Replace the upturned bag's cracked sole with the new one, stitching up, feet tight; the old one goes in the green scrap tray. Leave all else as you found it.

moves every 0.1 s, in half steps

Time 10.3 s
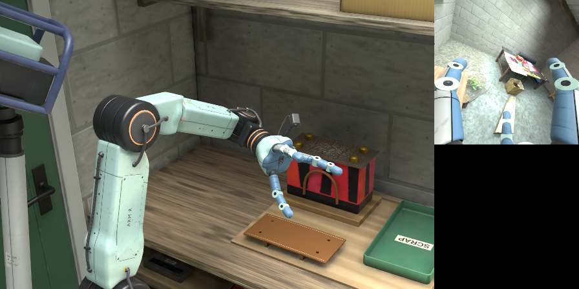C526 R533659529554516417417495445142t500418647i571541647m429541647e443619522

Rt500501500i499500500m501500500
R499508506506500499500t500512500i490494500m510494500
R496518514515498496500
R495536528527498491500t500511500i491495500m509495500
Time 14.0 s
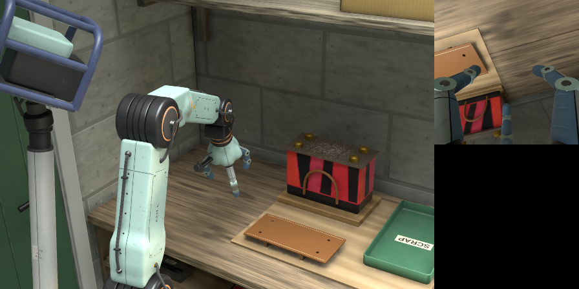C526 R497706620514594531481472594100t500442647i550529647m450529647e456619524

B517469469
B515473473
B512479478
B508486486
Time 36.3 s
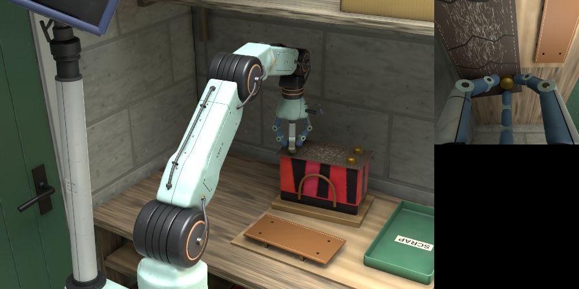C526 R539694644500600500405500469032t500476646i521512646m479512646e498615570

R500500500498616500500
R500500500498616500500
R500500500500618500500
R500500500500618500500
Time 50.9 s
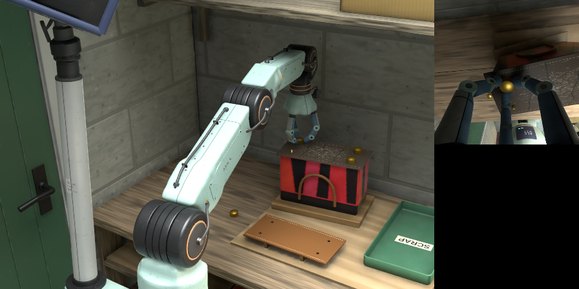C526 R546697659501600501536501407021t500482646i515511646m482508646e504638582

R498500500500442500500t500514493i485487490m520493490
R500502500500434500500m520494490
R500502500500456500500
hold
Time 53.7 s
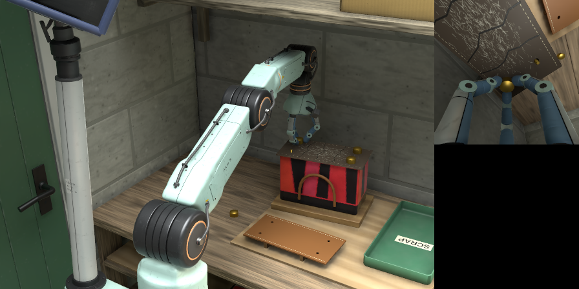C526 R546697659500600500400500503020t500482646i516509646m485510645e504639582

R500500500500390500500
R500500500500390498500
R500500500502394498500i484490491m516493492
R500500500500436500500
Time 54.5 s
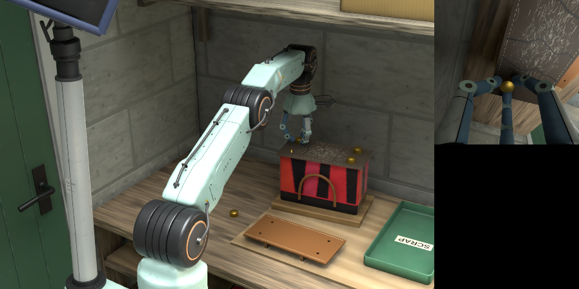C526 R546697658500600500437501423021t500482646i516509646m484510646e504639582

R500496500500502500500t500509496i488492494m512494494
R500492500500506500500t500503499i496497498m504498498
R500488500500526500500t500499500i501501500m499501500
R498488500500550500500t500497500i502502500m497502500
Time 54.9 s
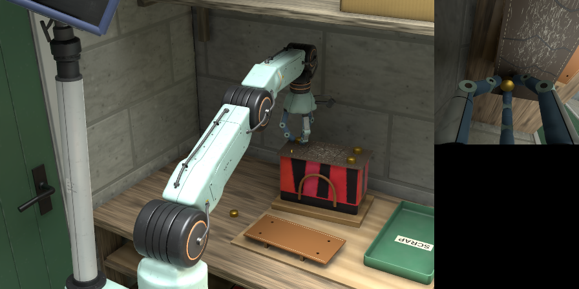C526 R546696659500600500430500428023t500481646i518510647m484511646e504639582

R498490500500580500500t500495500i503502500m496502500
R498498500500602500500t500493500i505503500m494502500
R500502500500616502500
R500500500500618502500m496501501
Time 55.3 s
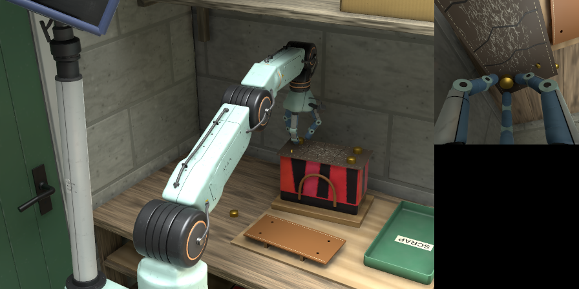C526 R546695659500600501400500491034t500475646i522513646m479513646e504639582

R500500500500618502500
R500500500500618500500
R500500500500618500500
R500500500500618502500t500499501
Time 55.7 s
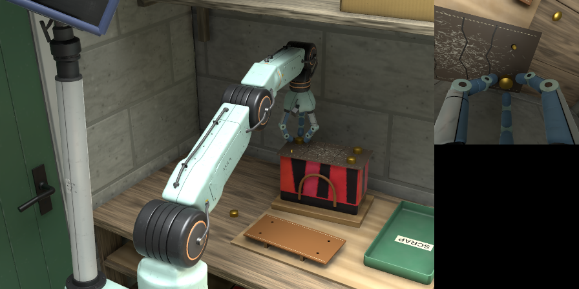C526 R546694659501600501437500578037t500474646i523513647m477513647e504638582

R500500500500618502500
R500502500500618502500
R500500500500618502500
R500500500500616502500
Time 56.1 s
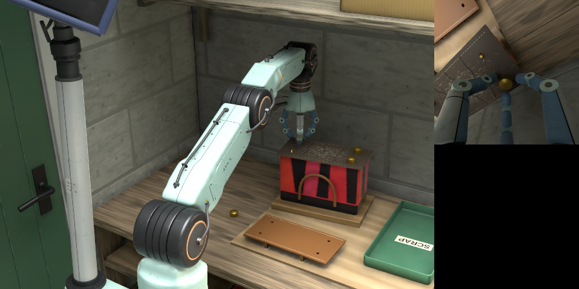C526 R546695659500600501520499598038t500473647i523513647m477513647e504639582

R500500500500618500500
R500500500500616500500
R500500500500616502500
R500502500500616502500
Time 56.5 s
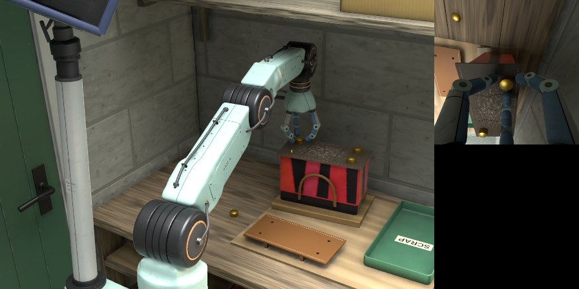C526 R546695659500600501583499556038t500473647i523513647m477513647e504638582

R500500500500616502500
R500498500500616500500
R500500500500618500500
R500500500500618500500
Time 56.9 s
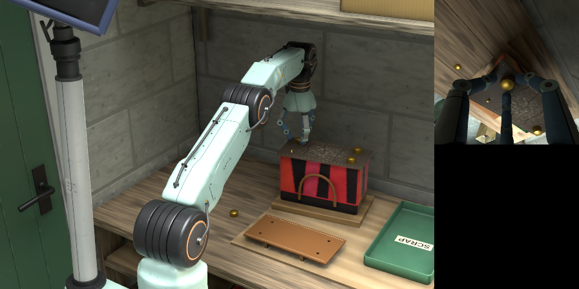C526 R546695659501600501596500474038t500473647i523513647m477513647e504638582

R500500500500618502500
R500500500500618502500
R500502500500616500500
R500502500500616500500
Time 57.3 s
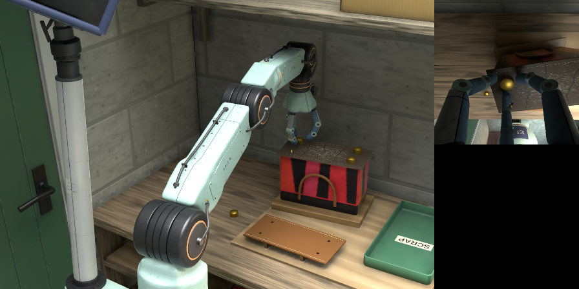C526 R546695659501600501532501405038t500473647i523513647m477513647e504638582

R500506500500616502500
R500512500500610502500
R500510500500568500500
R500502500500526500500
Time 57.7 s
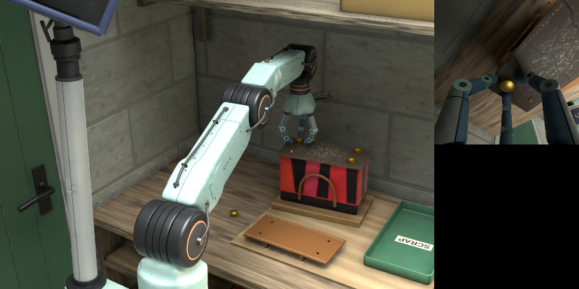C526 R546696658501600501469501405038t500473647i523513646m477513647e504638582

hold
hold
hold
Rt500507500i495497500m505497500
R500500500500498500500t500504499i498499499m502499499
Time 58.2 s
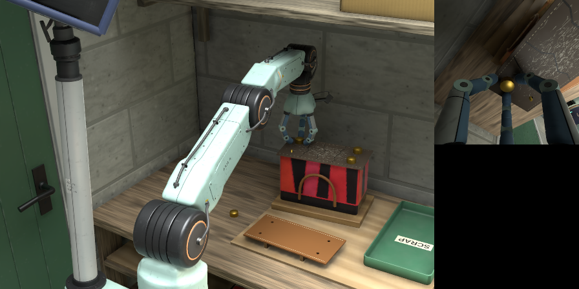C526 R546696659500600501469501405033t500476647i522512647m478512647e504638582

R500500500500496500500t500506498i493496498m507496498
R500500500500494500500t500510496i488493495m513493495
R500500500500482500500t500512495i485492493m516491493
R500500500500464500500t500499501i503502501m497502501
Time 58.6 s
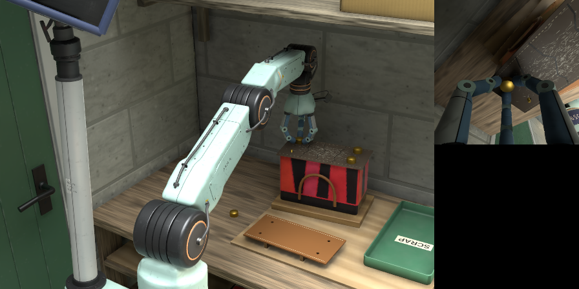C526 R546696658500600501475501403022t500481645i517510645m484509645e504638582

R500500500500430498500t500499500i497499499m502499499
R498500500500398498500t500504498i492495496m509496496
R498500500500384498500t500509496i487491494m514493493
R500500502500380500500m513494494
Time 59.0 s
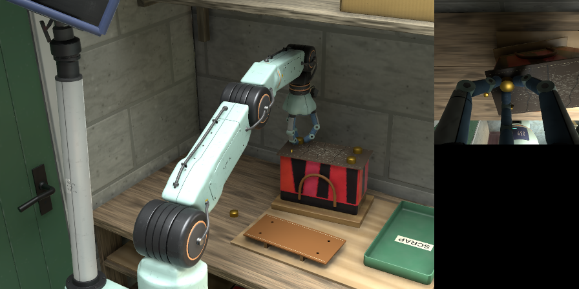C526 R546696658501600501540500409022t500481645i517511645m484508645e504637582

R500498502500380500500
R500500502500382500500
R500500502500380498500i489491494m513495494
R500500502500382498500
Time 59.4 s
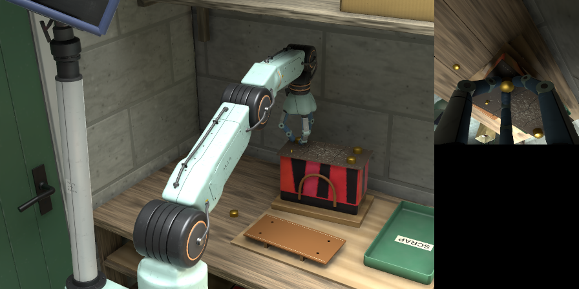C526 R546696658501600501599499485021t500482645i516511645m483508645e504638582

R500498502500382500500
R500500502500382500500
R500500502502380500500
R498500502500382500500i491490494m514497494
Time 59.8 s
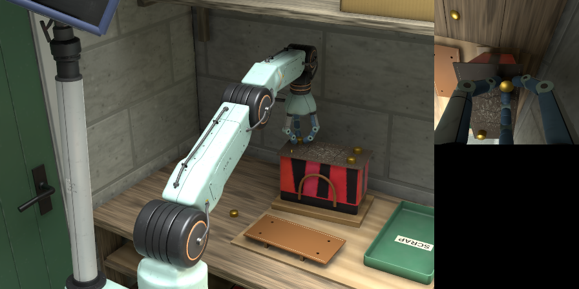C526 R546696658500600501575499567021t500481645i516510645m483508645e504638582

R498500502500380500500
R498500502500380500500
R498500502500380498500
R498500502500380498500
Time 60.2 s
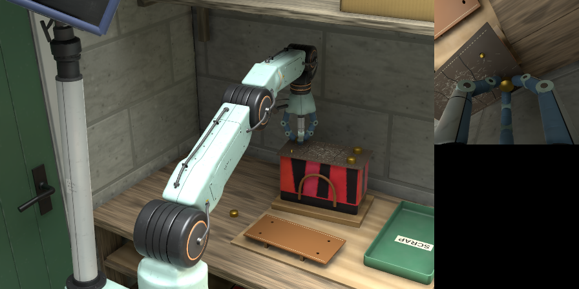C526 R546696658500600501506499600021t500481645i517509645m484509645e504638582

R496500502500382500500
R498500502500382500500
R498500500500382500500
R496500500500382500500
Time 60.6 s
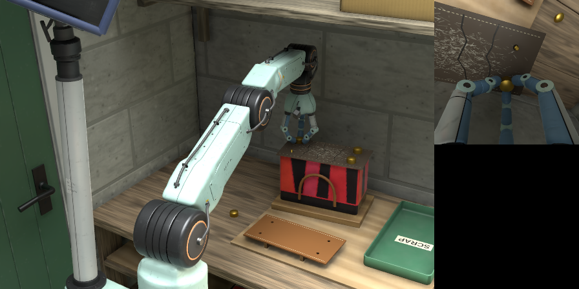C526 R546696659500600501420500560021t500481645i517509645m485509645e504639582

R498500500500380498500
R498500500500382498500
R498498500500380500500
R498500500500382500500i488493494m511496495
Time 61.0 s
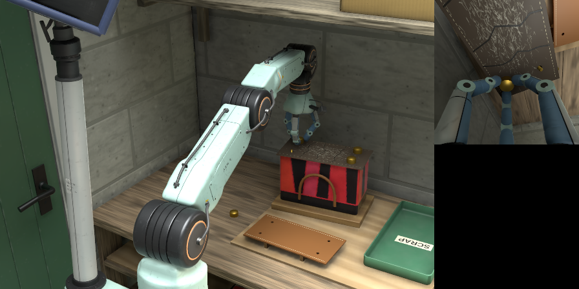C526 R546696659500600500403500475021t500481645i518508645m485509645e504639582

R500500500500380498500
R500498498500390498500
R500500500500430500500
hold
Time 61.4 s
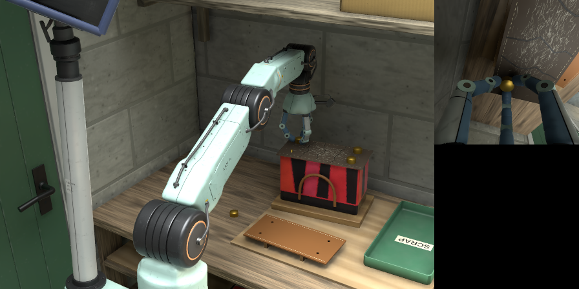C526 R546696659501600500437501422021t500481645i518509645m485509645e504638582

R500500500500496500500
hold
hold
R500498500500502500500t500506497i491494495m509497496
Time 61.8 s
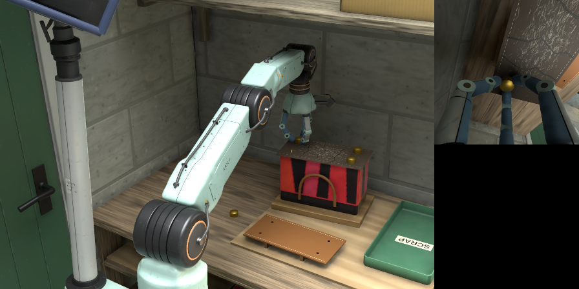C526 R546696659501600500437501422021t500481645i517509645m485509645e504638582

R500494500500508500500t500502499i497498499m503499499
R502492500500526500500t500499500i501501500m499501500
R502490500500550500500t500497500i502502500m497501500
R502492498500580500500t500496500i503502500m496501500
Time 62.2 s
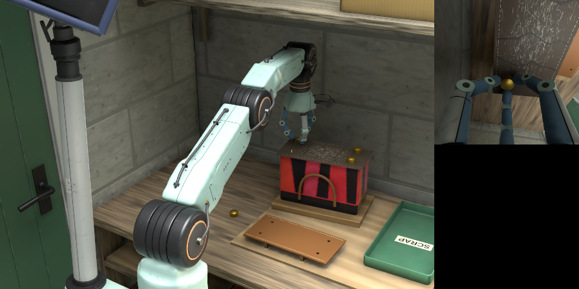C526 R546695659501600500423501436025t500480645i519510646m483510645e504639582

R500498498500602502500
R500500500500614502500t500497501i502502501m496502501
R500502500500618500500t500497501i502502501m496503501
R500500500500618500500t500497501
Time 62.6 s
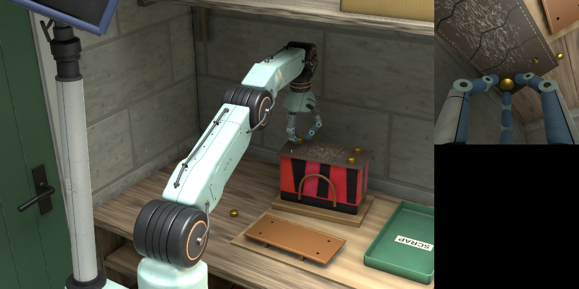C526 R546695658501600501403501523034t500475646i522512646m479512646e504639582

R498500500500618502500i502501500
R500500500500618502500m498501500
R500500500500618502500i501501500
R500500500500618502500
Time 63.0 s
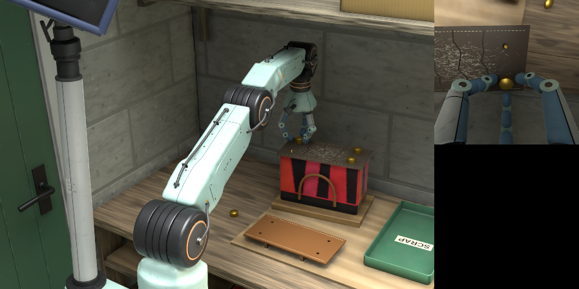C526 R546695659500600501446499584037t500474646i523513646m477513646e504639582

R500500500500616500500t500499500
R500500500500618500500
R500500500500616502500
R500500500500618502500
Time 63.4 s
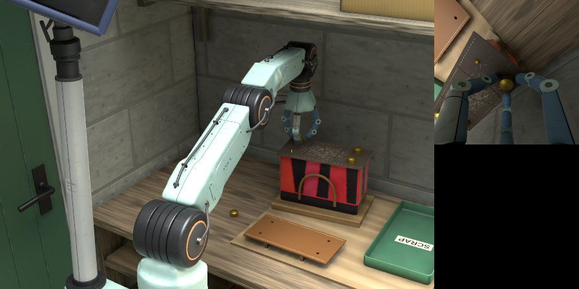C526 R546695658500600501540499592038t500473646i523514646m476514646e504638582

R500500500500618502500
R500500500500616500500
R500500500500618500500
R500500500500618502500
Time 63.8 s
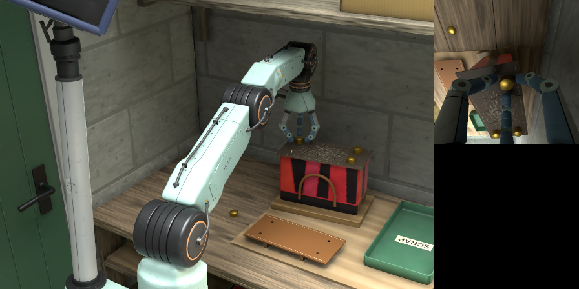C526 R546694658501600501596499528038t500473646i523514646m476514646e504638582

R500500500500616502500
R500502500500618500500
R500500500500616500500
R500500500500616500500
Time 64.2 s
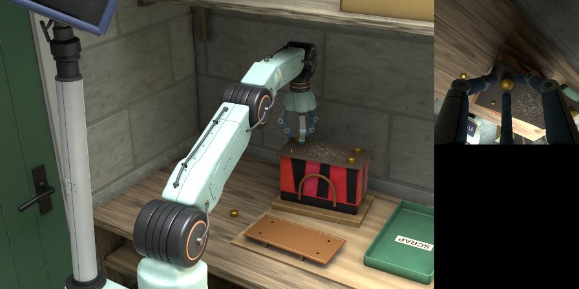C526 R546695658501600501583500444038t500473646i523514646m476514646e504638582

R500500500500618502500
R500500500500616502500
R500502500500616500500
R500506500500618500500
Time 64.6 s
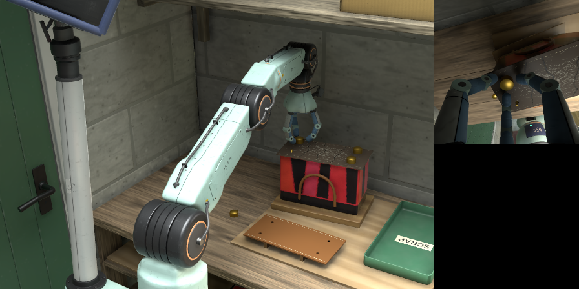C526 R546695658501600501510501400038t500473646i523514646m476514646e504638582

R500510500500608500500
R500510500500568500500
hold
hold
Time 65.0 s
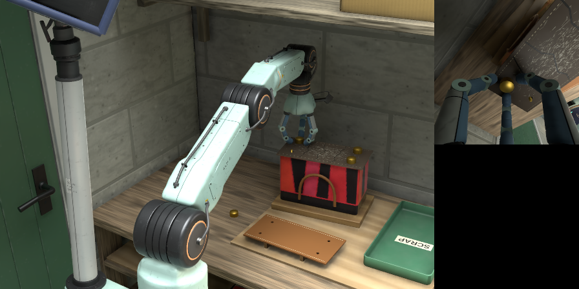C526 R546696658501600501469501405038t500473646i523514646m476514646e504637582

hold
Rt500511500i490494500m510495500
hold
R500500500500498500500t500506500i495497500m505497500
R500500500500494500500t500502499i495497498m504497498
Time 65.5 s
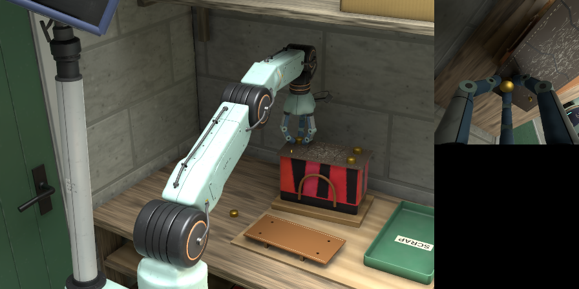C526 R546696658501600501470501405024t500480647i517510647m483510647e504637582

R500500500500480500500t500507496i490494494m509494495
R500500500500464500500t500511494i485491491m514492492
R500500500500430500500i487492492
R500498500500398500500m513494493
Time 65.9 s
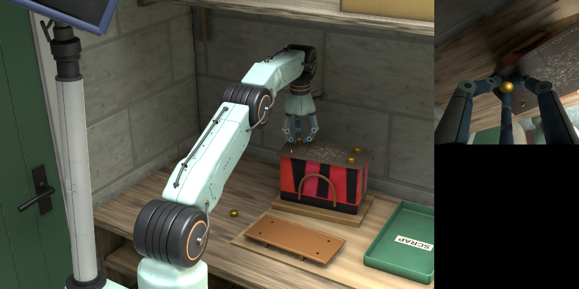C526 R546697658501600501509501400021t500482645i515510646m484509646e504638582

R500498500500386500500t500509496i488491494
R500498500500382498500i489491494
R500498500500380498500
R500498500500380500500
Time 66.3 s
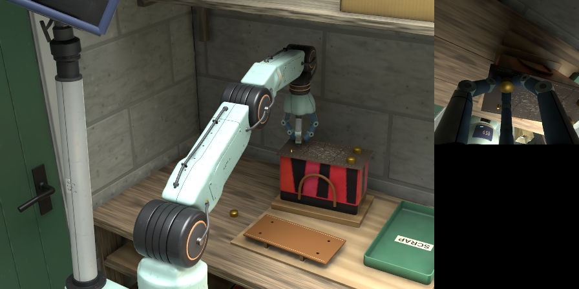C526 R546697658501600501583500444021t500481645i516510646m484509645e504637582

R500498500500382500500
R500498500500382500500
R500498500500382500500
R500498500500382500500
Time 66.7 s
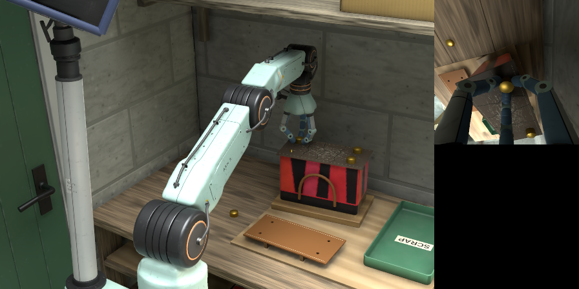C526 R546696658500600501596500528021t500481646i516509646m484509645e504638582

R500498500502382498500
R500498500502380498500
R500498500500380500500
R500498500498382500500
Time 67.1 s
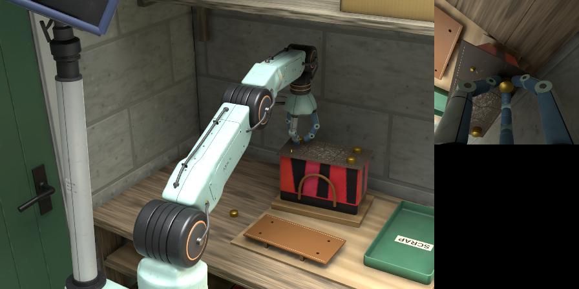C526 R546696659500600501539499592021t500481646i516509646m484509645e504638582

R500498500500380498500
R500498500500380498500
R500498500500382500500
R500498500500382500500
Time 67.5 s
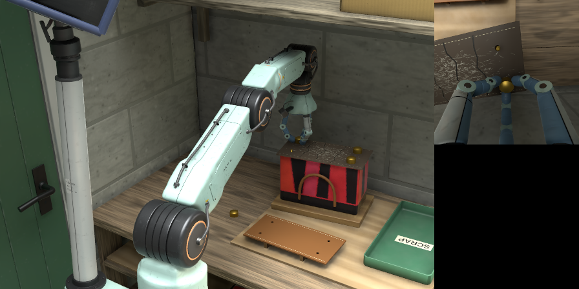C526 R546696659500600500453500588021t500481646i516509646m484509645e504639582

R500498500500382498500i489491493m513495494
R500498500500382498500
R500498500500382500500
R500498500500380500500
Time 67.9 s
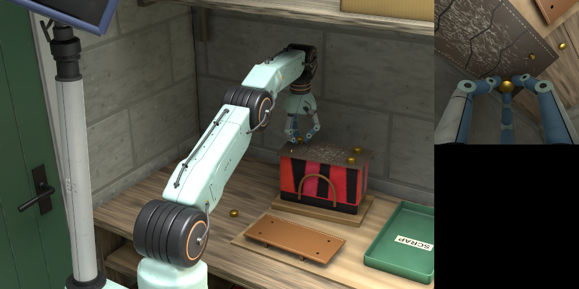C526 R546696659500600500402500519021t500481645i517509646m485509645e504640582

R500498500502382498500
R500498500502382498500
R500498500500382500500i487492493m511494494
R500498500498388500500
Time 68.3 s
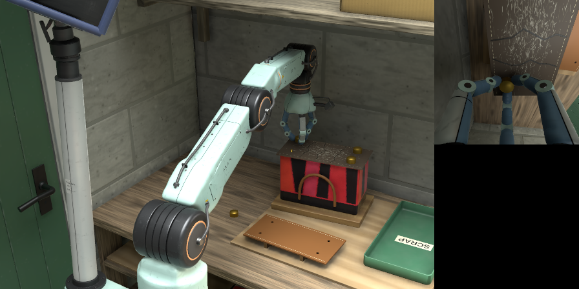C526 R546696658500600500423500437021t500481646i517508646m485510645e504639582

R500498500500430500500
R500496498500476500500
Rm510493495
hold
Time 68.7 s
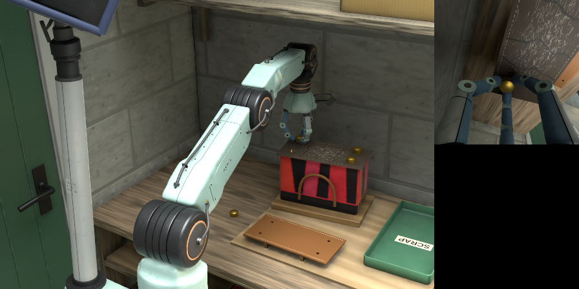C526 R546695658500600500437500422021t500481646i517508646m485509645e504639582

hold
R500484500504508498500
R496468500506516497500
R478460495513532495500
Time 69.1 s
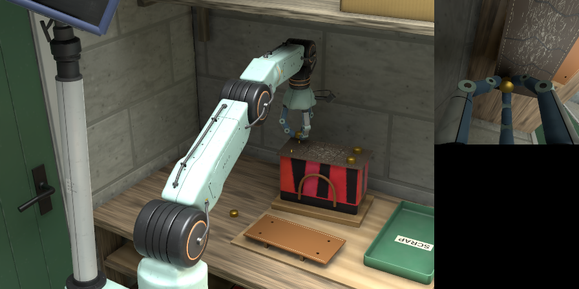C526 R545691658502600504431504428021t500481646i517508646m484509645e503635581

R461462491519546494500
R437470484527560497500
R418490478532572502500
R406508475532582506500
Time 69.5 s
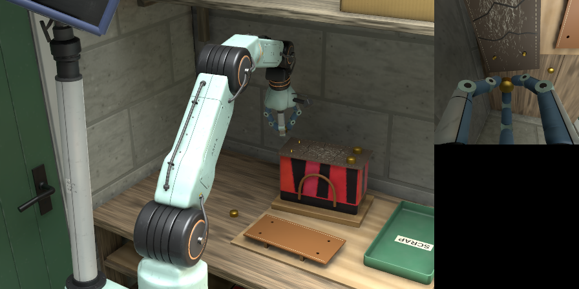C526 R531687656509597522406516470021t500481646i517508646m484509645e492609567

R400530476529592514500
R400552478519598522500
R412570481509596529500
R423582487498594532500
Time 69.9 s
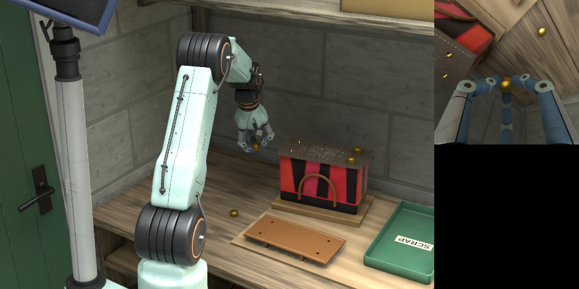C526 R511699651511596527408500540021t500481646i517508646m484509645e482599560

R429590487492594531500
R429592487490594529500
R429588487489594525500
R429588487487594523500
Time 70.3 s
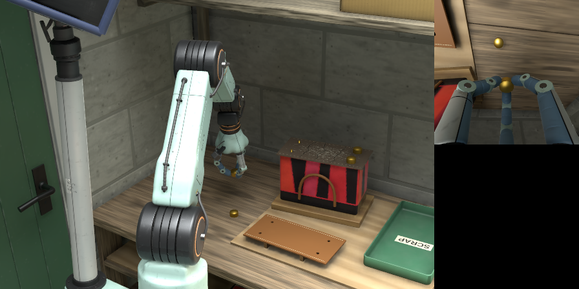C526 R497716649506599515450490586021t500481646i517508646m484509645e479606569

R431588488488594519500
R439582489488586515500
R455572491489564511500
R474560495491538507500
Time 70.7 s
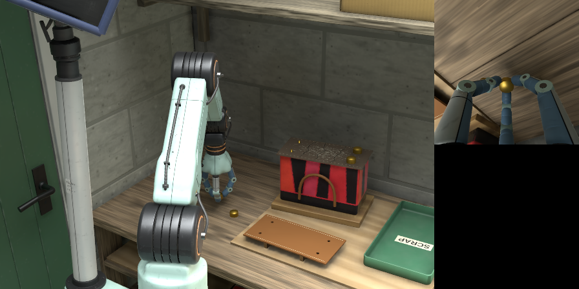C526 R483736646501600503512497599021t500481646i517508646m484509645e476615578

R488544499496516503500
R496532500498504502500
R500528500498500500500
R500522500498500500500
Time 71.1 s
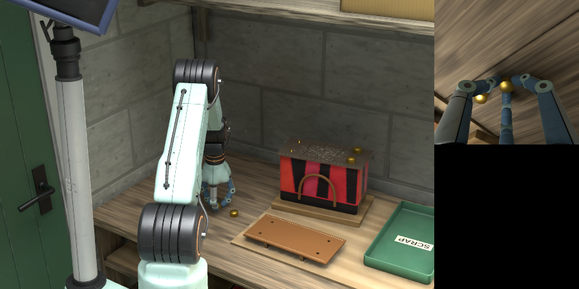C526 R482743646500600500517500599021t500481646i517508646m484509645e476621582

R500510500
hold
hold
Rt500506497i492496496m506495497
R500500500t500501500i499499500m501499500
